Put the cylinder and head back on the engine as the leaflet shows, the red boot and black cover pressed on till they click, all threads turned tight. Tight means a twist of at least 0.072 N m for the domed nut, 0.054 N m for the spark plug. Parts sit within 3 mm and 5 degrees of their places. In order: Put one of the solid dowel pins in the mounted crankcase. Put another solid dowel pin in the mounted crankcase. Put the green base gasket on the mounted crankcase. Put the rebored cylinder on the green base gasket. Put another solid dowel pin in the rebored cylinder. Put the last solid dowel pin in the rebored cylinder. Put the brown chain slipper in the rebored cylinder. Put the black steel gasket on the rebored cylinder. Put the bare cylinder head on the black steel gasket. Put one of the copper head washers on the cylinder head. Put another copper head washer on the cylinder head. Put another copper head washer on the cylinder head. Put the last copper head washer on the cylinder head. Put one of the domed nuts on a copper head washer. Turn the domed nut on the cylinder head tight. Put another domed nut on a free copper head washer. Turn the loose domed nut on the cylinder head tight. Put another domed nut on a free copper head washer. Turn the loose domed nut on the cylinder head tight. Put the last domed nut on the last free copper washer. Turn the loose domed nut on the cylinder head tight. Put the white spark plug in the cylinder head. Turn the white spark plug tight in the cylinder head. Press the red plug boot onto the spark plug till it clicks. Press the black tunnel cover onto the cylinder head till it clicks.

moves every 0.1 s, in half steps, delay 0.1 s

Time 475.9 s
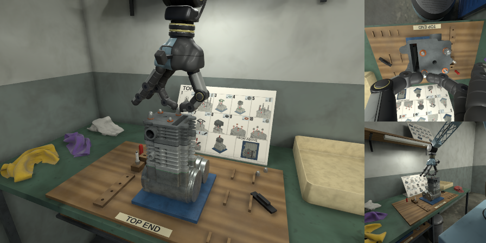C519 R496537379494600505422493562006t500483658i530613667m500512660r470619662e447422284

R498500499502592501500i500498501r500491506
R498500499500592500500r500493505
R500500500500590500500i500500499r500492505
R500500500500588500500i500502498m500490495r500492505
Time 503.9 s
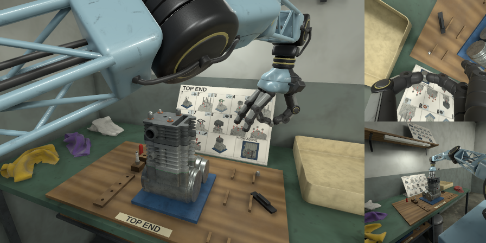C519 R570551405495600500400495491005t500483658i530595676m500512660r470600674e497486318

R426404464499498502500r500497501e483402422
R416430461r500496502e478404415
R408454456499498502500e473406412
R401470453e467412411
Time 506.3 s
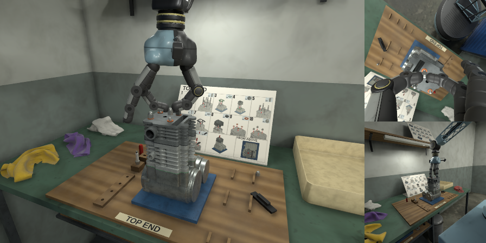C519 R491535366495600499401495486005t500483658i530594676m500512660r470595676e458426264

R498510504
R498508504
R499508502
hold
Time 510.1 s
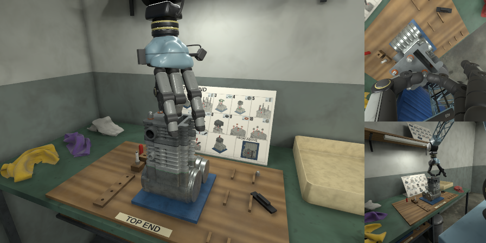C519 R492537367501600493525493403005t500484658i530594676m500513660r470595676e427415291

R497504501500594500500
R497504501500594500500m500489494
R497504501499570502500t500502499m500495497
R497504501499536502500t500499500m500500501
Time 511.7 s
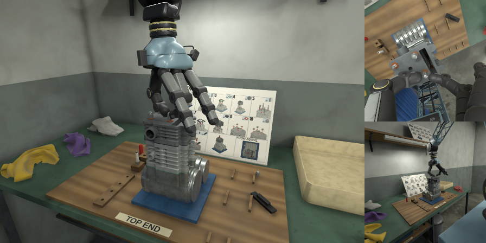C519 R491537367505600494573492432013t500481658i530620660m500517661r470618662e427415288

R498500499503414499500e498496478
R498500499500414500500
R498502499500416500500i500501499
R500500500500416500500t500499500r500501500
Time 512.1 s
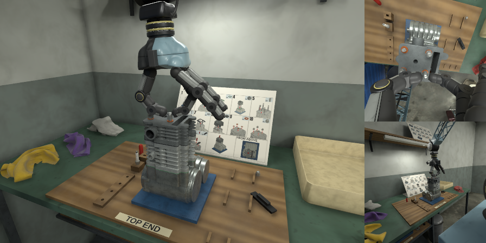C519 R492537367507600499599493487013t500481658i530624658m500517661r470624657e427414285

R500498500500416500500
R501498498500416500500
R500500500500416500500
R501500498500416500500e513502480
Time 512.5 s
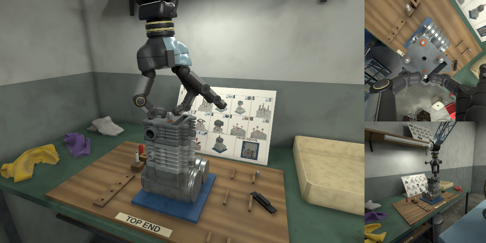C519 R491537367506600503589493545013t500481658i530624657m500517661r470625657e427414282

R500500500500416500500
R503500499500416500500
R500500500502416501500
R500500500502416501500
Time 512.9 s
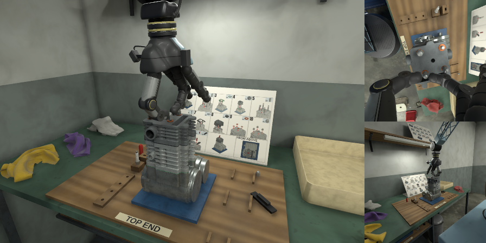C519 R491537367503600506548493588013t500481658i530624657m500517661r470625657e430415279

R501500498500414500500e528508481
R502500501501412498500
R500500500500410500500
R500500500500408500500
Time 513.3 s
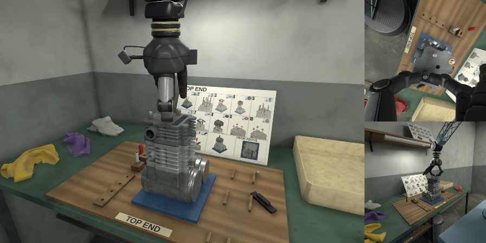C519 R491537367499600508488492599013t500481658i530625657m500517661r470625657e436416275

R500500500500408500500e549518477
R503500499500408500500
R503500499500408500500
R500500500500408500500
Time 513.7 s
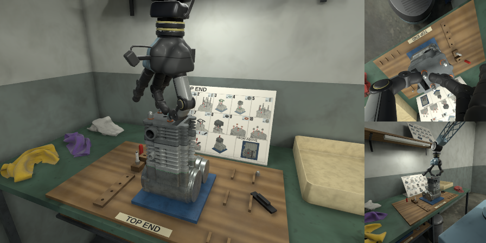C519 R491537367494600506430492571013t500481658i530625657m500517661r470625657e446420270

R500500500500408500500
R501500498500408500500e558532477
R500500500500408500500
R500500500500424500500
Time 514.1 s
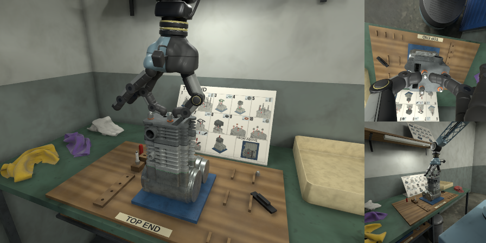C519 R491537367492600501401491513013t500481658i530625657m500517661r470625657e458426266

R499500502500458500500
hold
hold
hold
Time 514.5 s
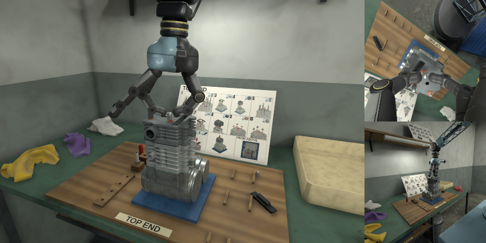C519 R491537367491600499401491485013t500481658i530625657m500517661r470625657e461428265

R500498500501502498500t500503500m500496500
R500496500499502497500t500505500m500494500
R498496499
R500498500500508500500t500504500m500494500
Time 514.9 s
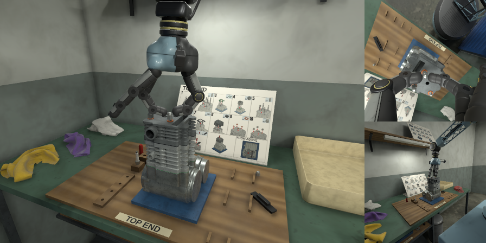C519 R491537367492600499401492486007t500483658i530625657m500514661r470625657e460428266

R500500500500538500500t500500499m500499499
R498500499500572500500t500501498i500498502m500495497r500499501
R497500501500590500500t500503497i500494505m500491494r500495504
R500500500502592501500t500505497i500493506m500489494r500491507
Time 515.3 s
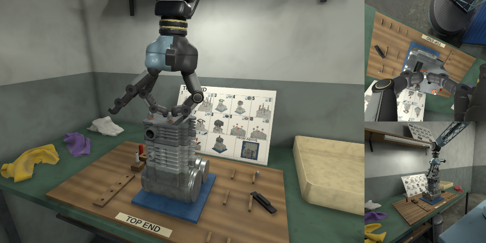C519 R491537367493600501402493520006t500484658i530624658m500513661r470624658e452423268

R500500500502592501500i500492506m500490494r500492507e450474516
R500500500500594500500t500506497i500492506r500492506
R500500500500594500500i500492506r500492506
R500500500500592500500i500492505r500492505
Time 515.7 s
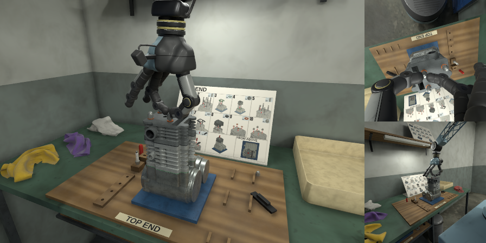C519 R491537367495600506436492576005t500484658i530614665m500512661r470614666e442418272

R501500498502592501500i500492505m500489494r500492505
R501500498500592500500i500492505r500492505e462486516
R501500498500592500500i500492505r500492505
R501500498500590500500i500492504
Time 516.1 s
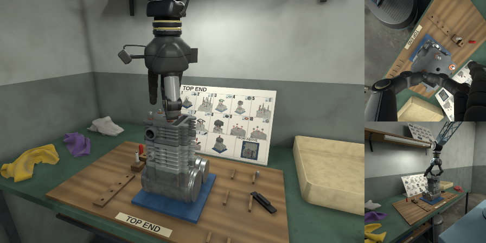C519 R491537367500600508496492600005t500484658i530605671m500513661r470604672e434415276

R501500498501586498500i500492504
R501500498500584500500
R501500498502584501500
R501500498502582501500
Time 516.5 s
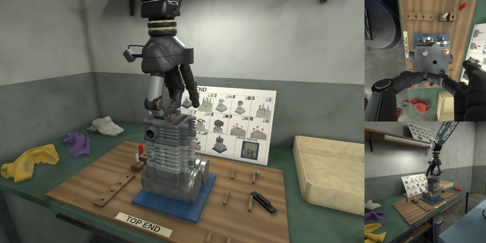C519 R491537367505600506555492583005t500484658i530596676m500513661r470600675e428414280

R499500497500580500500
R498500499500580500500e494500511
R498500499500582500500
R499502497500582500500
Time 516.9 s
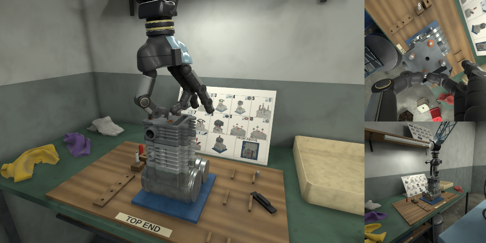C519 R491537367508600503591492540005t500484658i530596676m500513661r470600675e426414282

R498502499500584500500
R498502499500584500500
R498502499500584500500
R498502499499586502500
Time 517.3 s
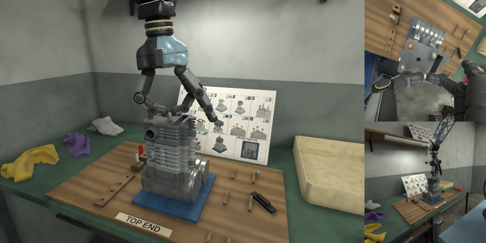C519 R492537367508600499598491481005t500484658i530596676m500513661r470600675e425414286

R498502499501588503500
R498502499502588501500e508504511
R496502498500588500500
R498502499500588500500
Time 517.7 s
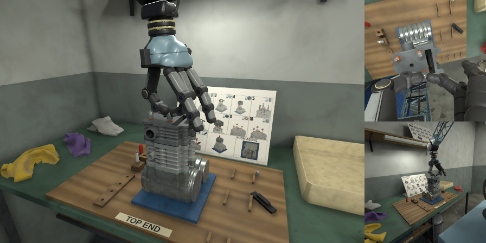C519 R492537367506600495568492427005t500484658i530596676m500513661r470600675e426415288

R498502499500590500500
R498502499500592500500
R497502501499594502500
R497502501499594502500
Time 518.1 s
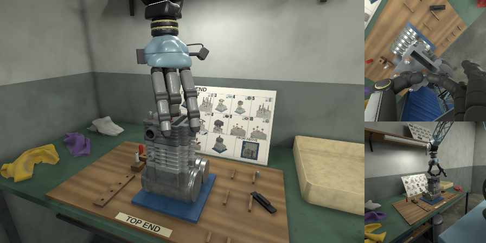C519 R492537367502600492510492401005t500484658i530596676m500512661r470600675e427415292

R497502501502592501500e506504506
R497502501500574500500t500503499m500494497
R497502501500542500500t500499500m500499500
R497502501500510500500m500501500
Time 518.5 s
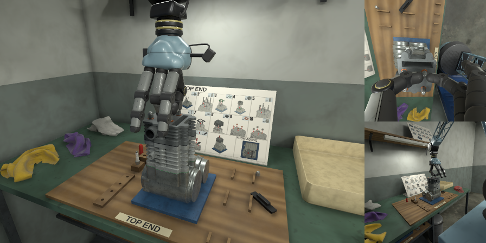C519 R491537367497600493454492411005t500484658i530596676m500512661r470600675e427416293

R500502500500492500500t500499500m500501500
R500500500500470500500t500498500m500502500
R502500501500438500500m500502500
R500500500498414499500t500495500m500504500
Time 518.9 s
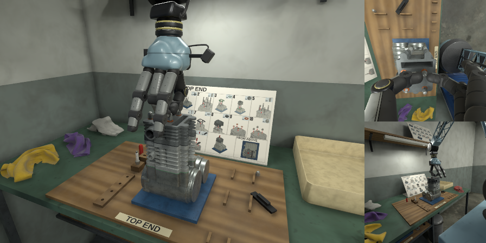C519 R491537367498600493465493407007t500483658i530596676m500513661r470600675e427416292

R499500502498408499500t500497500i500508496m500504500r500507496
R500500500498408499500t500499500i500517491r500514491
R498500499500408500500i500519489r500514491
R498500499500408500500t500501500i500516489r500513491e501496482
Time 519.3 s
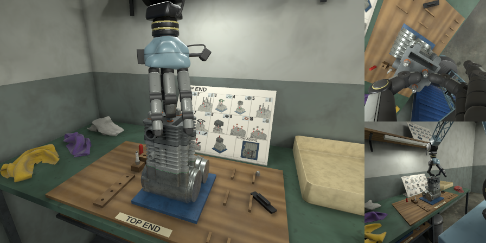C519 R491537367503600492529492405014t500480658i530607670m500517661r470609670e426415290

R500500500500410500500i500511491m500500499r500512490
R501498498500410500500i500509492r500509492
R500500500500412500500i500507495r500506494
R497500501498412499500r500504497
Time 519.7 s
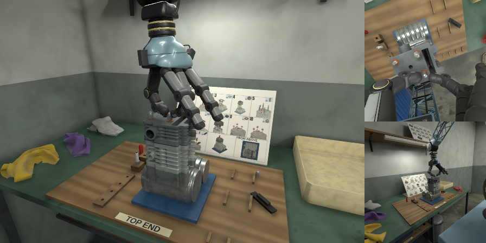C519 R491537367507600496581492441014t500480658i530621659m500517660r470622659e426414287

R500500500498414499500
R498500499500416500500
R500500500500416500500e502498480
R501500498500416500500
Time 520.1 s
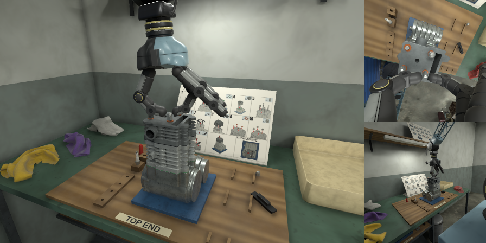C519 R491537367508600500600492498013t500481658i530624657m500517660r470625657e426414284

R501500498500416500500
R500500500500416500500
R500498500500416500500
R500500500500416500500e514502483
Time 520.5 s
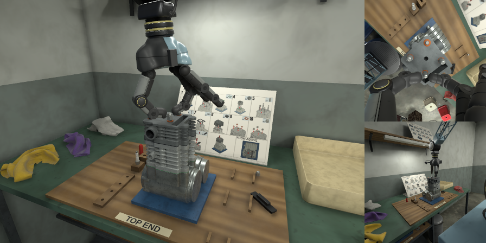C519 R491537367507600504583492555013t500481658i530624657m500517660r470625657e427414281

R501500498500416500500
R501500498500416500500
R500500500500416500500
R500500500500414500500
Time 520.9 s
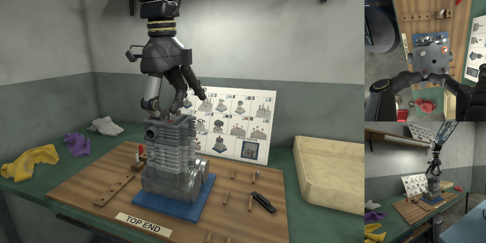C519 R491537367503600507537492592013t500481658i530624657m500517660r470625657e430414278

R500500500498412499500e533510482
R503500499498410499500
R503500499500410500500
R500500500500408500500
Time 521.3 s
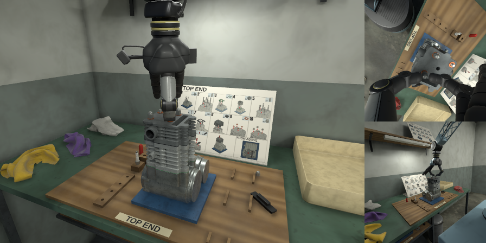C519 R491537367499600507475493597013t500481658i530624657m500517660r470625657e437417274

R500500500500408500500e551518478
R500500500498408499500
R501500498498408499500
R500502500498408499500
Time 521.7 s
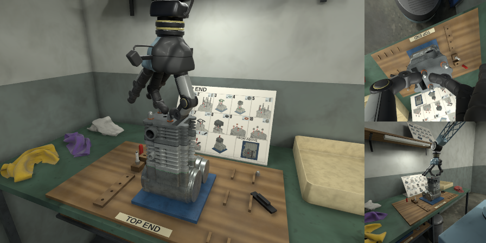C519 R491537367495600505421493561013t500481658i530624657m500517660r470625657e447420270

R500502500500408500500e560532478
R502500501499408502500
R500500500500418500500
R499500502500452500500
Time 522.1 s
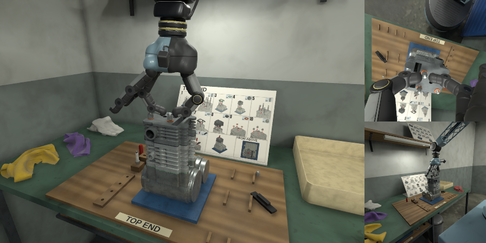C519 R491537367492600500400492500013t500481658i530624657m500517660r470625657e458427266

R498500499498484499500
hold
R500500500
Rt500502500m500498500
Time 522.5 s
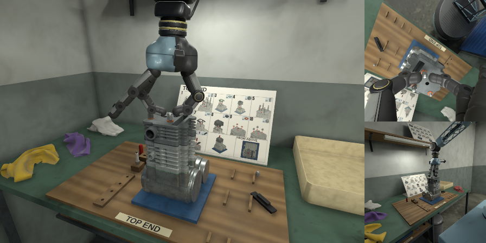C519 R491537367493600499401493487013t500481658i530624657m500517660r470625657e459427266

R500500500502500501500t500505500m500495500
R499500502
Rt500504500m500495500
R500500500499512502500t500499499m500495500
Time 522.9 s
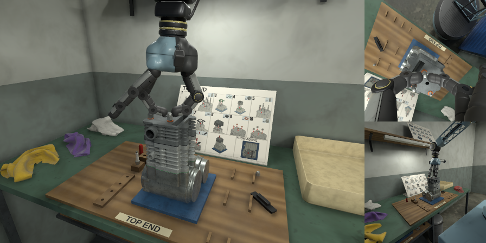C519 R491537367492600499401492487006t500484658i530624657m500513660r470625657e460427265

R498500499499544502500t500501499m500498499
R498500499500576500500t500503497i500496504m500495496r500497502
R500500500500592500500t500505497i500493506m500492495r500493506
R499500502500594500500t500506497i500493506m500491495r500492506
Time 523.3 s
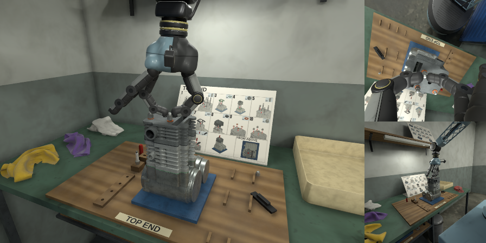C519 R491537367492600502403492523006t500484658i530623659m500513660r470622659e452423268

R500500500500592500500i500492506r500492506
R500500500500592500500i500492506m500490495r500492506e452478517
R500500500502592501500i500492506r500492505
R500500500502594501500i500492505r500492505
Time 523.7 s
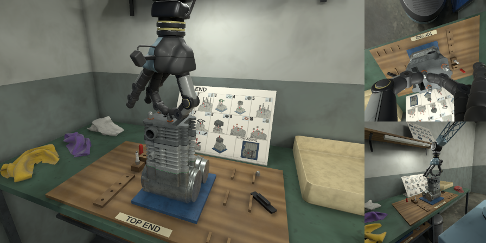C519 R491537367495600506438492578005t500484658i530613666m500513660r470613666e442418272

R500500500500594500500i500492505r500492505
R500500500500592500500i500493504r500492505
R500500500500590500500i500493504r500492505
R500500500500588500500i500494503r500492504
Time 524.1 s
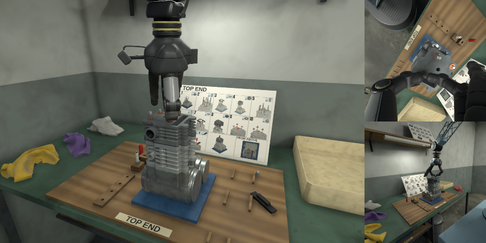C519 R491537367500600508499492600005t500484658i530604672m500513660r470603672e433415277

R500500500499586502500e480494512
R500500500500586500500i500496502
R501500498500584500500i500496502r500497501
R498500499500582500500
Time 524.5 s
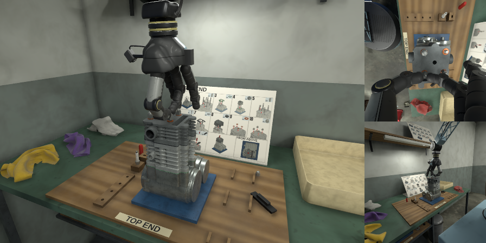C519 R491537367504600506557492582005t500484658i530598675m500513660r470596676e428414280

R498500499502580501500
R498500499500580500500
R498500499500582500500
R498502499500584500500
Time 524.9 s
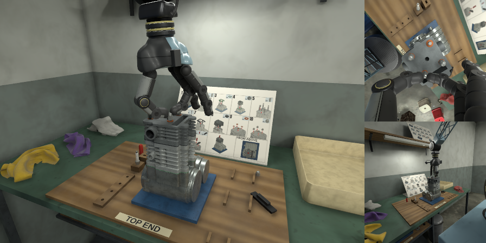C519 R491537367507600503592492537005t500484658i530596676m500513661r470594676e426414283

R498502499500584500500e501502510
R498502499500584500500
R498502499499584502500
R498502499499586502500
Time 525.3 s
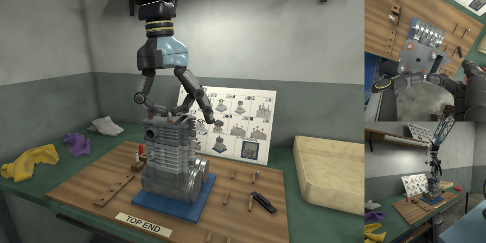C519 R492537367508600499597492478005t500484658i530596676m500513661r470594676e426414286

R496502498500588500500
R496502498500588500500
R496502498500588500500
R498502499499590502500
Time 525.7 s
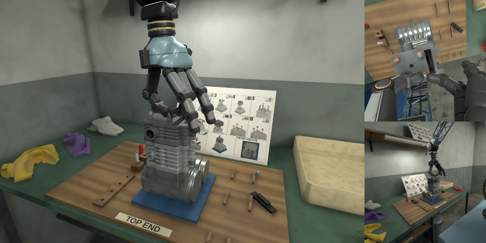C519 R492537367505600494566492426005t500484658i530596676m500513661r470594676e426415289

R498502499500592500500e509504509
R498502499500592500500
R498502499502592501500
R497502501501594503500
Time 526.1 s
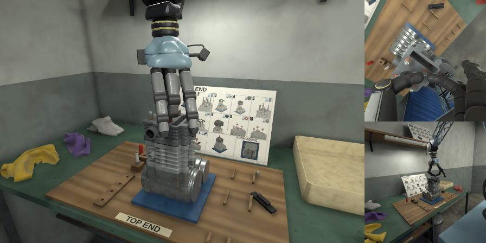C519 R492537367501600492507492401005t500484658i530596676m500513661r470594676e427415291

R497502501499592502500i500499500m500491495
R497502501499568502500t500502499m500496498
R497502501500534500500t500499500i500501500m500501500
R497502501500506500500i500501500
